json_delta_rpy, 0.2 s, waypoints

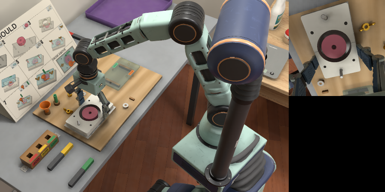R 414 256 48, 0 0 -100, 97 23 0, 99. Base. Camera -339 754 1124, 46 -47 -75, -71 -71 1

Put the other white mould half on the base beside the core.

{"arm": {"position": {"x": -0.2, "y": 0.1, "z": -0.6}, "rotation": {"roll": 0.2, "pitch": 0.0, "yaw": 0.5}, "grip": 0.79}, "base": {"forward": -0.3, "left": -0.2, "turn_left": 0.0}}
